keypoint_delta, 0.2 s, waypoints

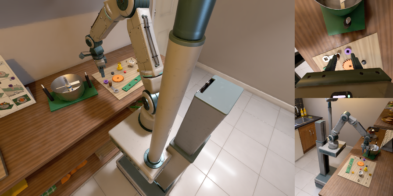R -275 559 723, -1 100 1, -48 -1 88, 44. Base. Camera 678, 4 74 68, 100 -6 0

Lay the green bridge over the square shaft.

R554512518507500499491500499 B500500500
